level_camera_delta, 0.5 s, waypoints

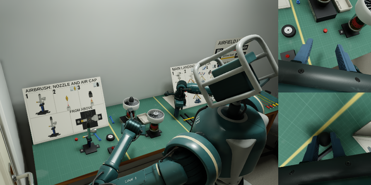R 304 862 1204, -1 100 1, 7 -1 100, 27. L 23 761 887, 3 71 70, 100 0 -4, 52. Base. Camera 885, 3 51 86, 100 -7 0

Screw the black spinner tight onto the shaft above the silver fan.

R471419456500503500494 L500500500 B500500500
